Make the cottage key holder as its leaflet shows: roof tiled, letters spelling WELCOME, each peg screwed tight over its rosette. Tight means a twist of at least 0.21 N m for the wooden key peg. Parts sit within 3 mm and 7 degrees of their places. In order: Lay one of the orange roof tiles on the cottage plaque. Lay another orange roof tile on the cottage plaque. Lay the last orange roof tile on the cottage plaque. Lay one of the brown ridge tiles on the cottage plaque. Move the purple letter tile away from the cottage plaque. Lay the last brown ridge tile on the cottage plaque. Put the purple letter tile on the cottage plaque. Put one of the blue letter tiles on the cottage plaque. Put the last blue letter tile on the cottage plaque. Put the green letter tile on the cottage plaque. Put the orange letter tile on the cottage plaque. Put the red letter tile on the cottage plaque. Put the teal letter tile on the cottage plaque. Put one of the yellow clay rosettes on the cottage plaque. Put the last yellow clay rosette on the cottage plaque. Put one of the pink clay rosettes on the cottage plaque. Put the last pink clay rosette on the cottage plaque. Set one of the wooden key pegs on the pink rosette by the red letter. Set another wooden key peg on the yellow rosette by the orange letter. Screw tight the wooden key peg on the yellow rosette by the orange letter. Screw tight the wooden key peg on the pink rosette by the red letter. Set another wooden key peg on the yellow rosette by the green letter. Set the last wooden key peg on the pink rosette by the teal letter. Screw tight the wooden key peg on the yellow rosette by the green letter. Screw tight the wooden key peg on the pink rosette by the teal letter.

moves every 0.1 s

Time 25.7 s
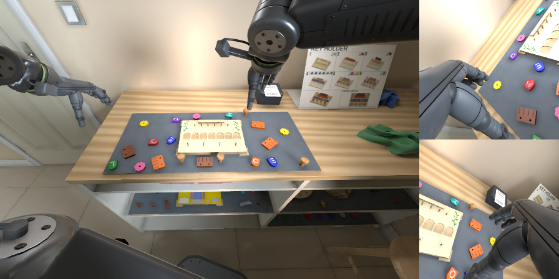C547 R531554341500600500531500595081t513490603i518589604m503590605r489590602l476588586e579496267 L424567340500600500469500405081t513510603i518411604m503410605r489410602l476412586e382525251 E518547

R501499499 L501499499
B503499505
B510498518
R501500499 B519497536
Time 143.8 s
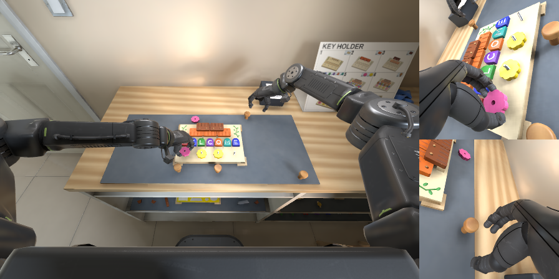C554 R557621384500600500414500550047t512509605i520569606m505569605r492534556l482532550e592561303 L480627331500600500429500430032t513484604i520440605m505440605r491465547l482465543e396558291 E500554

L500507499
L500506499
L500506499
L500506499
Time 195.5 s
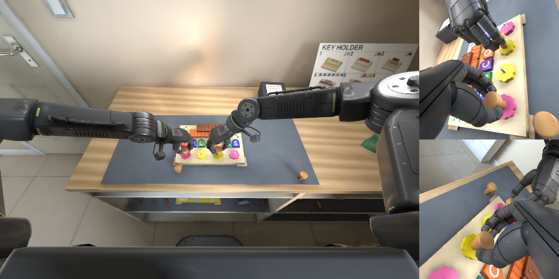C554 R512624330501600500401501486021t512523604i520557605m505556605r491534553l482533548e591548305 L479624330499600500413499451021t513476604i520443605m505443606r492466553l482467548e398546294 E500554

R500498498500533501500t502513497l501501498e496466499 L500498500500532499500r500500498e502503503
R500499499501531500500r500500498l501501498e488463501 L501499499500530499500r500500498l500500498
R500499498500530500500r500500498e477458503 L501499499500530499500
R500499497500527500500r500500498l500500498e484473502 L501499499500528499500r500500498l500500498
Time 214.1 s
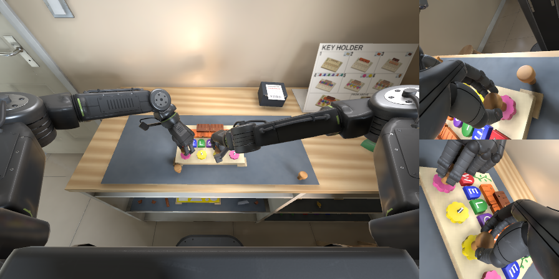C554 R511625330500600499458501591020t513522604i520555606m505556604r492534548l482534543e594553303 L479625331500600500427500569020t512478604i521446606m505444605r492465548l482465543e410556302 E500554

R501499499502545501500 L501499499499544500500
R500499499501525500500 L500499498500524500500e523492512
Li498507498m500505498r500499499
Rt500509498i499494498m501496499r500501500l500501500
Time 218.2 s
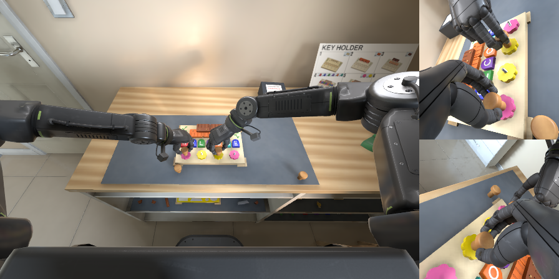C554 R512625330501600500402501480020t512523604i520556606m505556605r492534553l482533548e591547305 L480625330499600499416499446021t512477604i520444606m505443605r492466553l482467548e398546294 E500554

R501499498501533501500i499490497r500500498 L499499500500532499500r500500498l501499498
R501499499501531500500r500500498l501500498e492467500 L500499499500530499500r500500498
R500499499501530500500e478458503 L500499499500530500500r500500498l500500498
R501499498500528500500t503512497r500500498l500501498e483470502 L501499498500528499500
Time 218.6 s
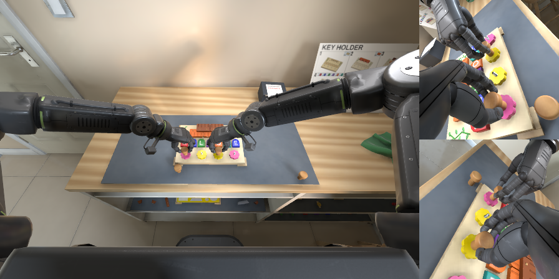C554 R512625331501600500401501517020t512523604i521556606m505556605r492533551l483533546e589536305 L479625331499600500402499478020t513477604i521444606m505443605r492466551l483467546e400545295 E500554

R500499496499525501500 L501499498500526499500i498509497r500500498l500500498
R500500496499528501500r500500498l500500498 L501499498500530499500
R500500497500537501500 L501499498500538500500
R501500499501549500500t505513497r500501499l500501499e525558492 L501499498500549500500m500507498r499499499l500499499e512516508
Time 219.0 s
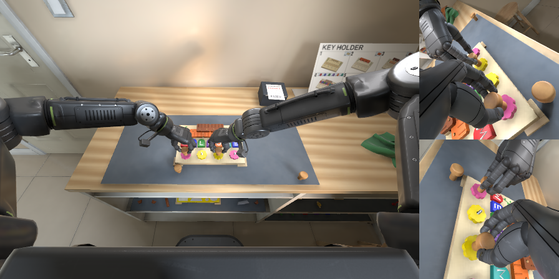C554 R511625330501600498411502546020t509523604i521555605m504556605r492533549l482534544e593540303 L479625330499600500401499511020t514477604i520445605m505444605r492466549l482467544e401551296 E500554

R501499500502559500500 L500499498499557500500
R501499500502564500500e489540506 L500499498499563500500e542509527
R501499499502566500500t506512496i497490497r500501499l500501499e472526514 L501499498499565500500e552499531
R501499499502552500500e470512515 L501499499499552500500i499507498r500499499l500499499
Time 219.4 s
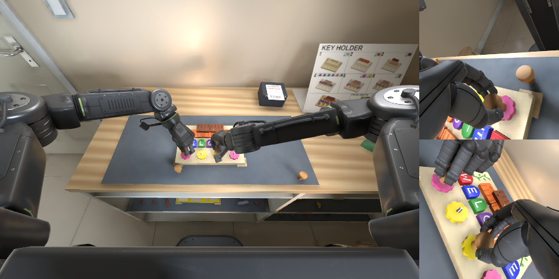C554 R512625330500600499459501591020t512523604i521555606m505556605r492535548l482535543e592554304 L479625330500600500429500570021t513478604i520446605m505444605r491465548l482466543e412555304 E500554

R500499498502532500500 L501499499500532500500e529491515
R500499498t502513496m501495498r499501499
hold
hold
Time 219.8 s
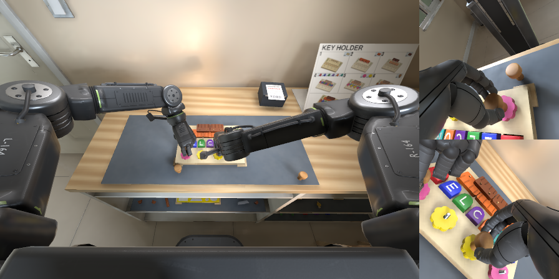C554 R512625330500600500486500599020t514522604i520555606m505555605r491536547l482536543e587555306 L480625330500600500451500587021t514479604i520446605m505445605r491464547l482465543e419553307 E500554

hold
R500499498500495500500t501509498i499494498m500497499 L500499498500495500500t499491498i500504499m500503499
R500499498500488500500t500502500i500498500m500499500 L500499498500487500500t500498500i500501500m500501500
R500499498500470500500t500499500i500501500m500501500e518488492 L500499499500470500500t500501500i500499500m500499500
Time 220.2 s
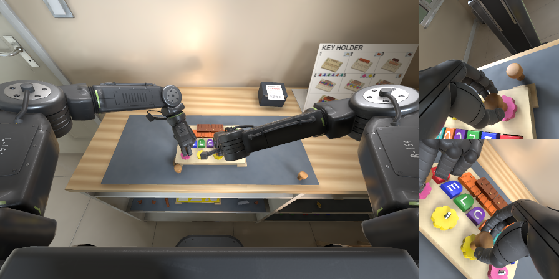C554 R512625330500600500482500598021t514522604i520556606m505556605r491536547l482536543e588555306 L479625330500600500447500585022t514479604i520446605m505445605r491464547l482465543e418553307 E500554

R500499498499452500500t500498500i500501500m500501500 L500499499500452500500t500501500i499498500m500499500
R500500498499439500500t500498500i500502500m500502500 L499499499500439500500t501501500i500498500m500498500
R500500498499435500500t500497500i500502500m500502500e507458495 L499499499500434500500t501501500i500498500m500498500e460487476
R500499499500441501500t500499500e495455500 L499499499500440499500
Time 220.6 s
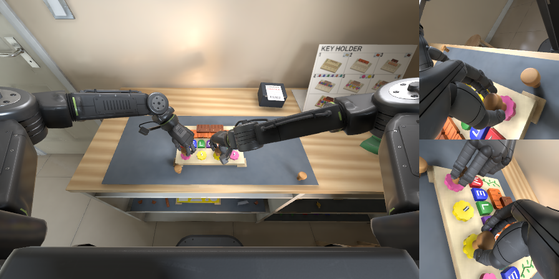C554 R511626330502600499430502572027t514520604i520559606m505560606r491536547l482536543e594548303 L479626331498600500409498541026t514481604i520443605m505442605r491464547l482465543e407552301 E500554

R500497499500449502500m500500499e480452505 L500498499500449498500t500500499
R501496501500461502500e476463506 L500498499500460498500
R501497503501471502500m500498499e487483504 L500498499501470499500m500500499e495483494
R500498504501477501500 L500499499501475500500e498488497
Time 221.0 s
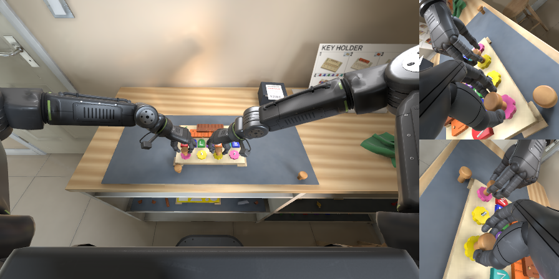C554 R512625330501600499404501529028t514519604i520560606m505560605r491536547l482536543e589535305 L479625331500600500400500492027t514481604i520442605m505441605r491464547l482465543e402544297 E500554

R500499501501477501500i500501500m500499500 L500499499501476500500t500500501e498491497
R500499499500475501500m500501500r500500501l500499501 L501499499500476500500m500501500e497494497
R501499498500475501500t499499500r500498505l501498503 L501499498500475500500e495503496
R500499498500471500500l500499502 L501499498500471500500e489520492
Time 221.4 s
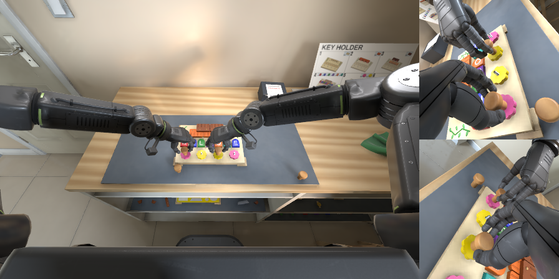C554 R511625330501600500400501503028t514519604i520560606m505560605r491535548l482535544e593544304 L479625331499600500406499466027t514481604i520442605m505441605r491464547l482465543e401541296 E500554

R500499498500465500500r500499503l501499504 L500500498500465500500
R499500499500456500500i500500499r500500502l500499503 L500500499501455500500
R500499499499447500500e474524511 L500499501501447500500
R500500499499440501500m500500501r500500502e459514517 L500498501502439500500
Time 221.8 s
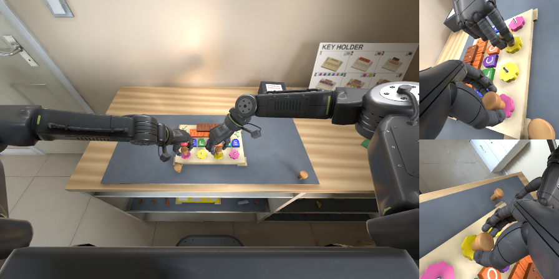C554 R512624330501600500409501459029t513518604i520560605m505560605r491534552l482533548e590554306 L479624330499600498430498429028t514481604i520442605m505440605r491464547l482465543e397551293 E500554

R500499499499437501500l500500501e450505519 L500498501502435499500m500503500e521525516
R499499499500450501500r500500502l501500501 L500498500503449499500
R499499499500470500500l501500501 L500498500502469500500
Rr500500502l500500501 Li499501499
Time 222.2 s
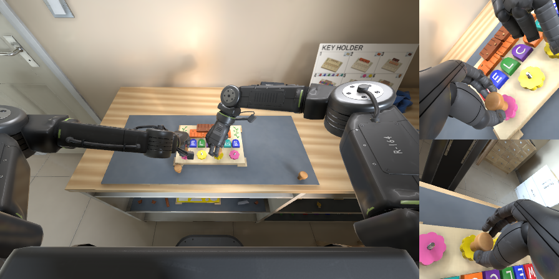C554 R511625330499600499446499416029t513518604i520560605m505560606r491534554l482533549e577556310 L480625331501600500482500402026t514481605i520442605m505442605r491464547l482465543e403559297 E500554

Rl500500501
Rl500500501 Lm500499500
hold
R500499499500501500500t500504500i500497500m500495499 L500500499501501500500t498496500i501498501m500505500r500502508l501502508
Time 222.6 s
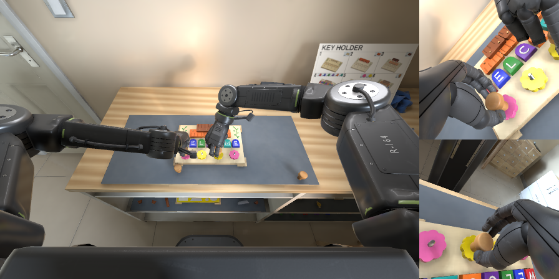C554 R511625330500600500449500414029t513518604i520560605m505560606r491534556l482533550e576556311 L479625331500600500485500401027t514481605i519442605m505442605r491464547l482465543e404559298 E500554

R500499499501504500500i500491500 L500500498501504500500t498495500
R501499499501513500500t500504500i500496500m500495500e509494498 L500500498500513500500t499495500m500505500
R501500499501532500500t500499500i500496500m500496500 L501500498500532500500t500498500i500501500m500502499
R502500499501549500500t500502500i500499500m500501500 L501500498499549500500t500493498i499504499m500505498r500500499l500500499e481479486
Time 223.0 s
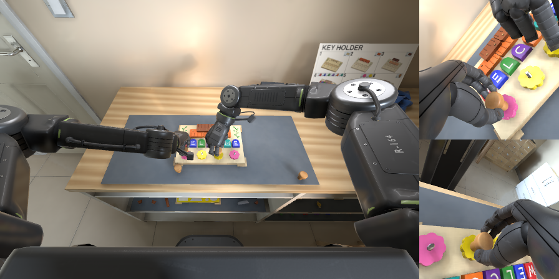C554 R511625330500600500442500418023t512520605i520556605m505556605r491534556l482533550e579554310 L479625331500600500478500403024t513478605i520440606m505444606r492466555l482467550e401558296 E500554

R502500499500558500500t501507499i499496500m500498499r500500499 L501500497499559500500t501489497i499507499m500507497r500500497l500500498
R502499499500558501500t501513497i499495498m500496498r500500497l501500498e535481486 L501500497500558499500t501488497i499506499m500508497
R502498499500552501500t502514497i499493498m500493498e521487491 L501499498500551499500m500509497r500500498l501500498e502468502
R501498499501544501500e512471493 L501499498500543498500m501508497r500500498l501500498e506478505
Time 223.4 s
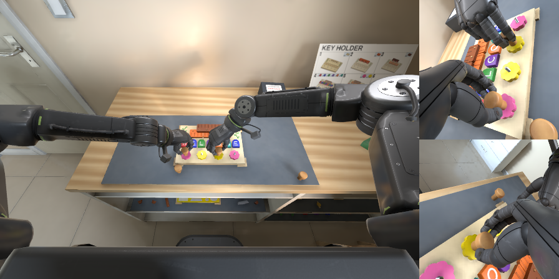C554 R512625330502600500404502473021t512522604i521555605m505556605r491534553l482533548e590549305 L479625330499600500421499439021t512476604i520442605m504443605r492466552l482467548e398548293 E500554

R501498499501537502500t502511497m500493497r500500498l501500498 L501499499500536499500m501509497r500500498e505495504
R501498499501532501500i498492498r500500498e493463500 L501499498500531499500r500500498l500500498
R501499499501530501500r500500498l500500498e484461502 L501499498500529499500e502514502
R501499498500527500500e479463503 L502499497500528499500t502489497r500500498l500500498
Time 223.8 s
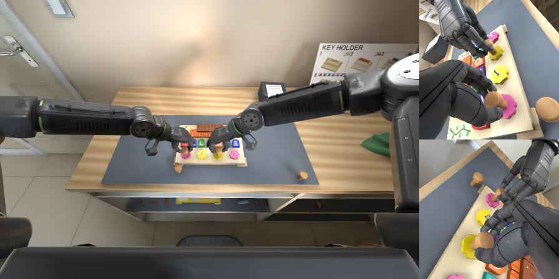C554 R512625330501600501401501512021t513522604i520556606m506556605r492534551l483533546e590538305 L479625331500600501404500473021t513476604i520442605m505444605r492467550l482467546e399547294 E500554

R501499497500525500500r500500498l500500498e491484501 L502499497499526500500
R500499496499525500500 L502499497499527500500
R500499497500533500500 L502500497499534500500
R501499498501543501500r500501498l500501499 L502500496500544500500r500499499l500499499
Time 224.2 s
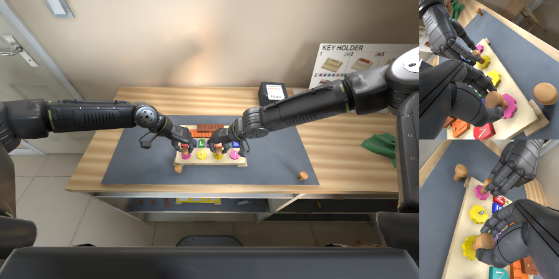C554 R512625329502600499408502540021t511522604i520555605m505556605r492533550l482533545e591538304 L480625331500600500400500504021t514477604i520442605m505444605r492467549l482467545e400552295 E500554

R502499500502555501500e518557494 L501500496500554500500e528518520
R502499501502563501500 L501499496499562500500e538510526
R502499500502567500500e480534510 L501499496499566500500e548501531
R501498500502562500500e468519516 L501499496499562500500r500499499l500499499e551491530
